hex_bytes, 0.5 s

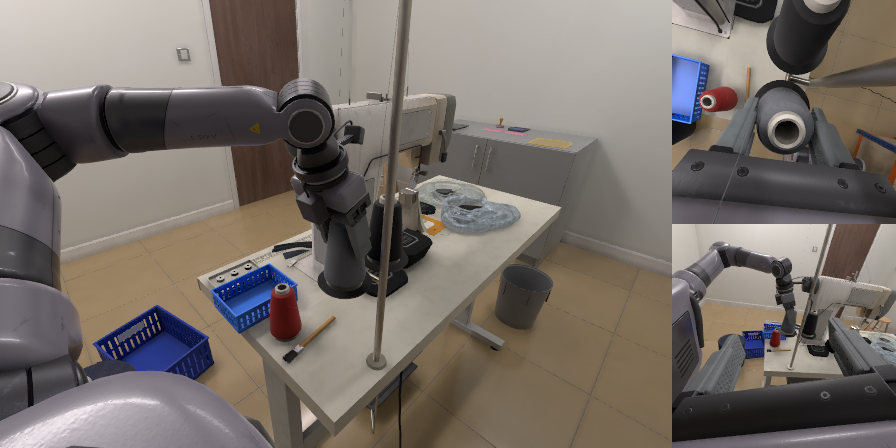R 248 64 36, -61 7 79, 73 -35 59, 94. L 15 252 433, 24 93 27, 74 1 -68, 56. Camera 527, 0 46 89, 100 0 0

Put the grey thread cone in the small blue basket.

80080080080080080000094A79F4B58048007F1928
